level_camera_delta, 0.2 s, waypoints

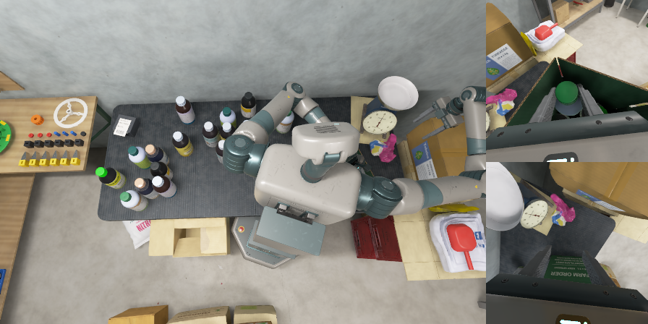R 827 1123 549, -17 98 -5, 25 0 -97, 80. L 552 1231 302, 52 78 -35, -56 0 -83, 53. Base. Camera 2279, -2 95 32, 100 2 0

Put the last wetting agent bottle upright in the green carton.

R500500500 L497565500500500500490 B500500500
